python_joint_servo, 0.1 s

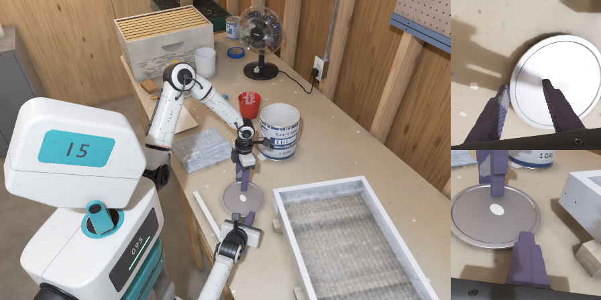R joints 63 -15 -92 74 -115 25 -2, 335 385 16, 0 89 -46, 100 0 0, 0. L joints 0 137 -47 114 -36 44 12, 252 511 31, -1 -13 -99, 61 -78 10, 51. Torso joints 406. Camera 535 -341 1057, -27 68 -68, 94 35 -3
right.servo_j([1.101, -0.257, -1.601, 1.283, -2.010, 0.442, -0.029])
right.gripper.move(0.000)
left.servo_j([-0.001, 2.383, -0.825, 1.991, -0.624, 0.766, 0.211])
left.gripper.move(0.051)
torso.move(0.406)

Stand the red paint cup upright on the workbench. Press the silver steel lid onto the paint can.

right.servo_j([1.101, -0.261, -1.605, 1.275, -2.005, 0.446, -0.032])
left.servo_j([-0.053, 2.310, -0.755, 1.860, -0.571, 0.944, 0.190])
left.gripper.move(0.050)
